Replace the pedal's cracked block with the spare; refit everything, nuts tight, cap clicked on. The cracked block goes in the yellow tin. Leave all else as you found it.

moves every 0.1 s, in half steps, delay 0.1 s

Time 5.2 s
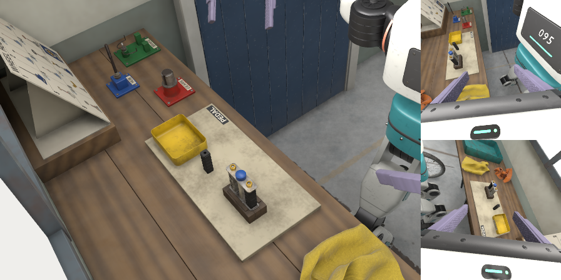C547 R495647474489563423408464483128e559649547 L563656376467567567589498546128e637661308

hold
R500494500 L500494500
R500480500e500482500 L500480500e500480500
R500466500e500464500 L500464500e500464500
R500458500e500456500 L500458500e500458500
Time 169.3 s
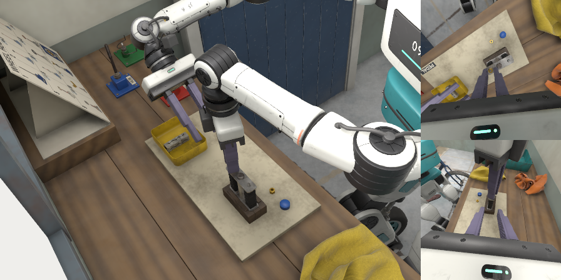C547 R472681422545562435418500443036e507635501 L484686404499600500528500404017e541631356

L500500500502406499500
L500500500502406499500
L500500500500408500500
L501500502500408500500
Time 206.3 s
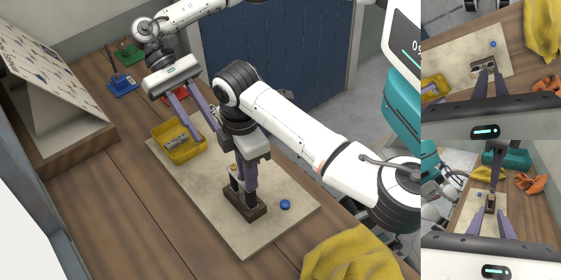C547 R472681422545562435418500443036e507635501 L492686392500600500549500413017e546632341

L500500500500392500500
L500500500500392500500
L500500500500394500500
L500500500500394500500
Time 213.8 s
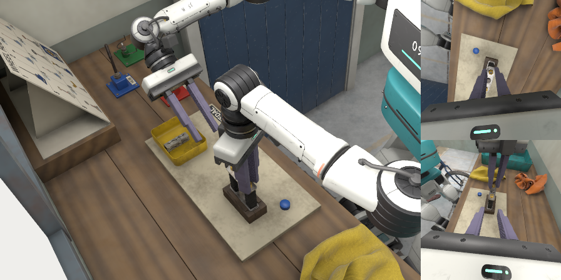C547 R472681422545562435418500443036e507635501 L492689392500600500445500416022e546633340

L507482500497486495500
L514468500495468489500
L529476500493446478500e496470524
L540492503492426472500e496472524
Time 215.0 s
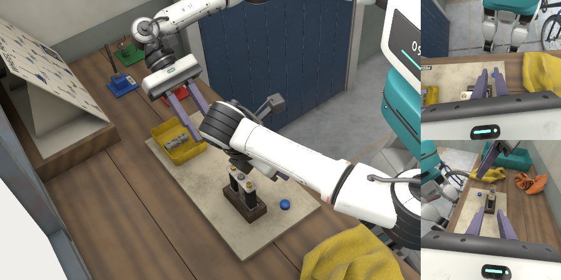C547 R472681422545562435418500443036e507635501 L511684396536586535569501428019e550632332

L510510512522412490500
L502516511517410494500
L495526503512410497500
L490532499506412498500
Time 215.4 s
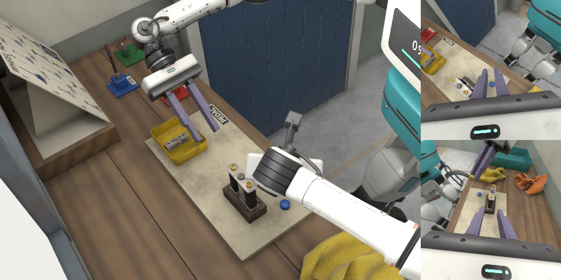C547 R472681422545562435418500443036e507635501 L514686399513577562597502478019e568640310

L487530499504422500500
L487524499503432501500
L490524495502438499500
L491526494501442497500e502502499
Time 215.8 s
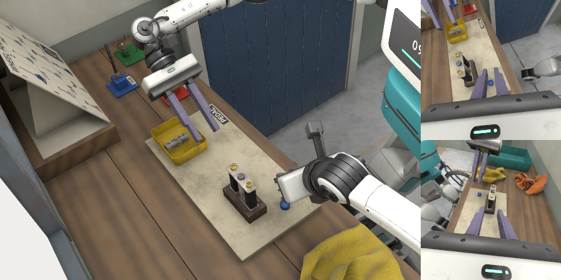C547 R472681422545562435418500443036e507635501 L511693398470574560590501544019e581638302

Re499498498 L491526494499442498500e489530505
Re500498500 L490526492500440500500e477552512
L491526489501434502500e462556527
L490526488501430502500
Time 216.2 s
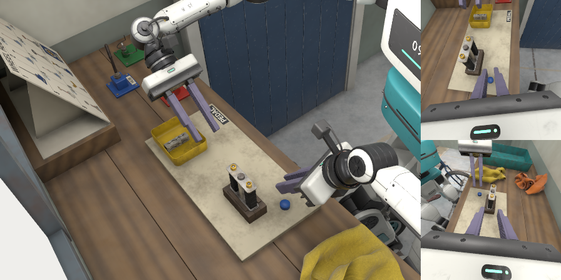C547 R472681422545562435418500443036e507635501 L510699397448575542563500578019e580644303

L492514491501452502500
L495504496
L498500497500496500500
hold
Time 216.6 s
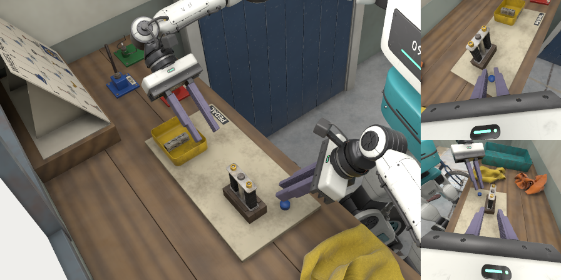C547 R472681422545562435418500443036e507635501 L509702395437574522534500594019e572651308

hold
L500500500500500500522
hold
hold
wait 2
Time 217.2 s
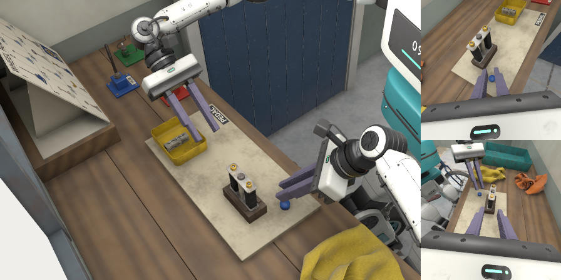C547 R472681422545562435418500443036e507635501 L509702395437574522533500594029e572651308

hold
L500502500
L498514501
L498528501
L497532499
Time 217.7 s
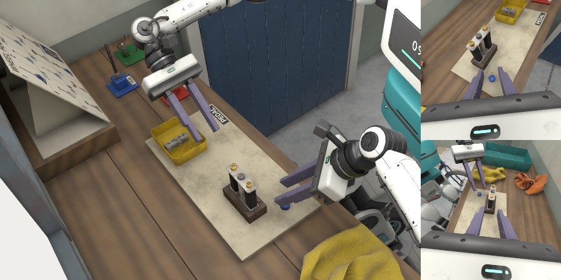C547 R472681422545562435418500443036e507635501 L509703395437574522533500594041e572651308

L499530498
L499528498
L500524500
L501516502
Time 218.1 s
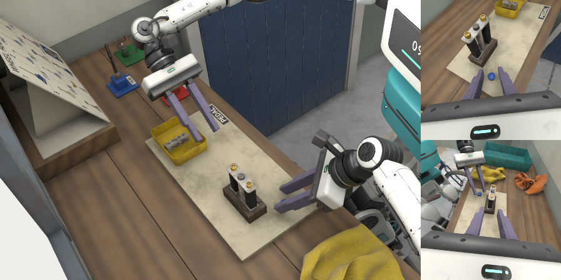C547 R472681422545562435418500443036e507635501 L508709395437574522533500594041e573656308

hold
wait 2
L500498500500500500460
hold
L500500500
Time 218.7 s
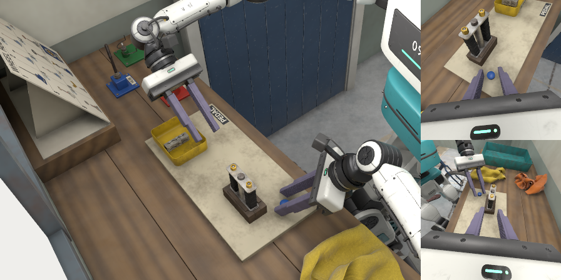C547 R472681422545562435418500443036e507635501 L508712395437574522533500594041e573657309

hold
hold
hold
L500488500
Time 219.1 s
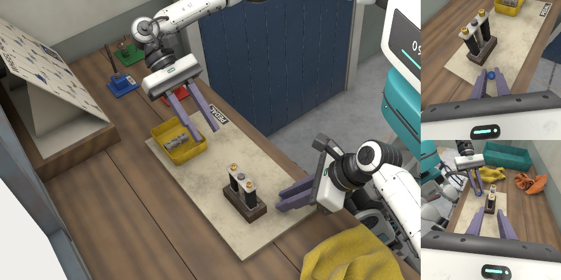C547 R472681422545562435418500443036e507635501 L508712395437574522533500594022e573657309

L499464498e493470500
L500438500
L500418500
L497408499
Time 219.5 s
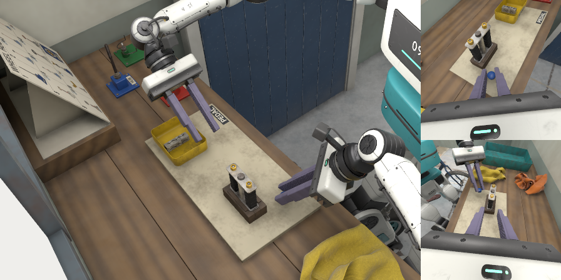C547 R472681422545562435418500443036e507635501 L508702395437574522533500594022e572652308

L491406501
Re500500500 L474416505e485446510
L447438506
L431462507
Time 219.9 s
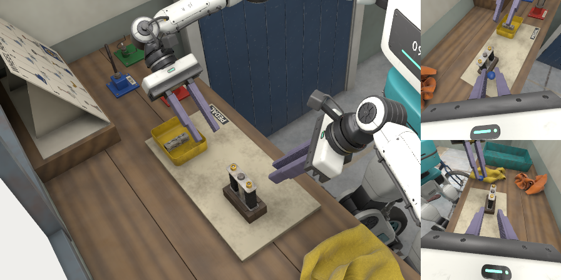C547 R472680422545562435418500443036e507635501 L506685395437574522533500594022e570640309

L434482504
L454492503
L479498501
hold
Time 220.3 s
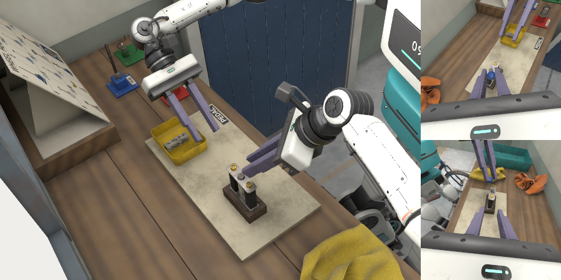C547 R472681422545562435418500443036e507635501 L493679396437575522533500594022e565638313

hold
hold
L488508503
L475516509
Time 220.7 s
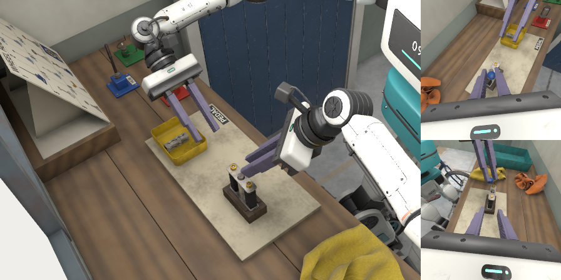C547 R472680422545562435418500443036e507635501 L492679397436574522533500594022e565638313

L472520511500498500500
L475518509
L484510505500500500500
L495504503
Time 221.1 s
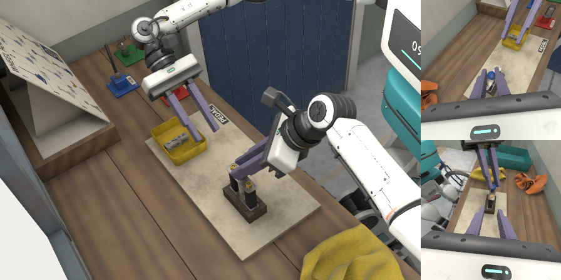C547 R472681422545562435418500443036e507635501 L486683398437574521532500595022e561640316

L500506500
L502512499
L499516498
L499514498
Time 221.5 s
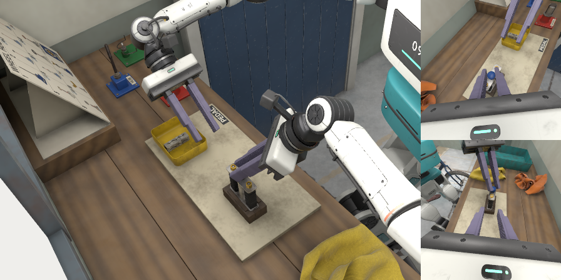C547 R472681422545562435418500443036e507635501 L486685399437574522533500595022e561641317

L500508500
hold
hold
L503510501499500498500
L504518500500500496500
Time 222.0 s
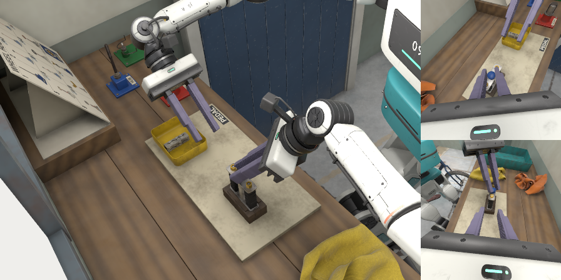C547 R472681422545562435418500443036e507635501 L486686399436574522532500595022e561642316

L506524498498500494500
L508530497497500492500
L509538496496500491500e496502505
L511542495497500488500
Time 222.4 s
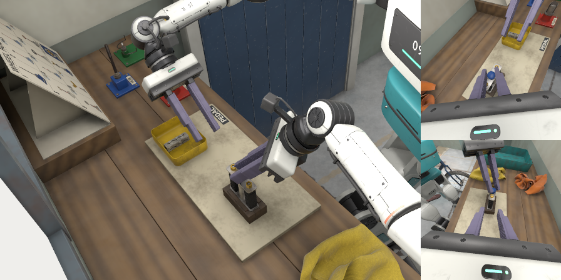C547 R472680422545562435418500443036e507635501 L486687399436574521533501595022e561642316

L513550494496500486500
L513554494496500486500
L513550494496500486500
L513548494
L508538495497498488500
